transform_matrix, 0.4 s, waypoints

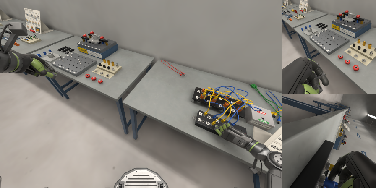R 370 -457 51, 89 -22 -40, 24 97 1, 8, tips 17 31 107, 18 62 109, 7 45 63, -10 43 56, -22 42 51. L 467 361 338, 30 -36 -89, -76 -64 0, 11, tips 17 -28 106, 17 -65 108, 6 -43 74, -10 -40 66, -21 -39 59. Base. Head 0 48. Camera 99 0 619, 67 0 -74, 0 -100 0
right matrix: -0.387 0.240 0.890 0.370 0.106 0.971 -0.216 -0.457 -0.916 0.010 -0.401 0.051; gripper: 0.008; thumb: 0.017 0.031 0.107; index: 0.018 0.062 0.109; middle: 0.007 0.045 0.063; ring: -0.010 0.043 0.056; little: -0.022 0.042 0.051
left matrix: 0.572 -0.764 0.296 0.467 -0.677 -0.645 -0.355 0.361 0.463 0.003 -0.887 0.338; gripper: 0.011; thumb: 0.017 -0.028 0.106; index: 0.017 -0.065 0.108; middle: 0.006 -0.043 0.074; ring: -0.010 -0.040 0.066; little: -0.021 -0.039 0.059
base: 0.000 0.000 0.000
head: 0.000 0.839

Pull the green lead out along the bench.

right matrix: -0.386 0.240 0.891 0.365 0.105 0.971 -0.216 -0.455 -0.917 0.010 -0.400 0.056; gripper: 0.011; thumb: 0.018 0.029 0.107; index: 0.018 0.066 0.107; middle: 0.007 0.044 0.073; ring: -0.010 0.040 0.064; little: -0.021 0.040 0.057
left matrix: 0.573 -0.764 0.296 0.467 -0.677 -0.645 -0.354 0.361 0.462 0.002 -0.887 0.338; gripper: 0.010; thumb: 0.017 -0.030 0.106; index: 0.017 -0.064 0.107
head: -0.001 0.837
